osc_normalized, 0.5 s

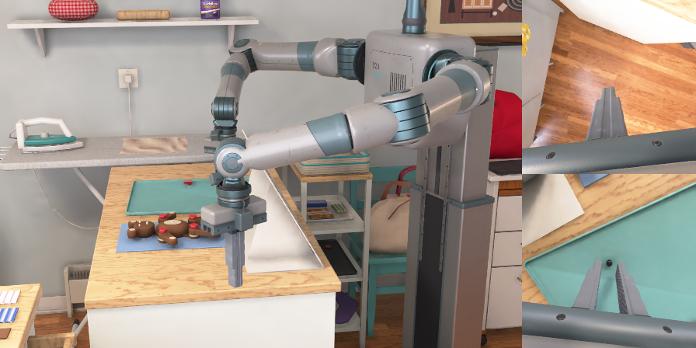R 443 -385 51, 0 0 -100, 58 -82 0, 24. L 756 329 110, 0 0 -100, -99 -15 0, 0. Base. Camera 1329 1540 736, -44 -85 -29, -89 46 -1

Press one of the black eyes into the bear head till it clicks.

[-0.001, 0.004, -0.160, 0.000, 0.000, 0.000, 0.62, 0.000, 0.000, 0.000, 0.000, 0.000, 0.000, 1.00, 0.000, 0.000, 0.000]
